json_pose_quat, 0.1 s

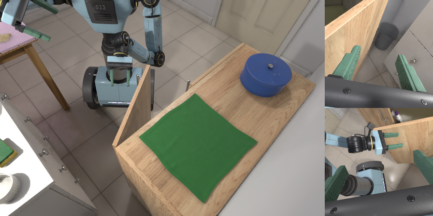R 440 -88 1080, -14 75 -64, 97 -1 -22, 110. L 459 118 798, 88 4 -48, 9 -99 10, 60. Camera 1063 286 1512, -56 3 -83, -1 100 4
{"right": {"position": [0.440, -0.088, 1.080], "rotation": [0.363, -0.674, -0.605, -0.220], "gripper": 0.110}, "left": {"position": [0.459, 0.118, 0.798], "rotation": [0.018, 0.856, 0.066, 0.512], "gripper": 0.060}}

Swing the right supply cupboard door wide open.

{"right": {"position": [0.439, -0.088, 1.080]}, "left": {"position": [0.484, 0.148, 0.832], "rotation": [0.026, 0.856, 0.030, 0.516]}}
